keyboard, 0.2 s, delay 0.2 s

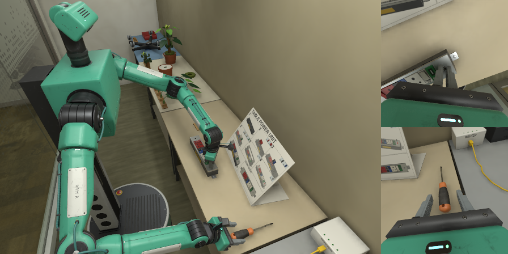R 151 883 425, 79 56 27, 32 -1 -95, 60. L 73 884 786, -2 100 0, -31 -1 -95, 8. Base. Camera 942, -3 62 78, 100 4 0

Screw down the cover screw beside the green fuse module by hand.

L> a3 f3 j1 x8
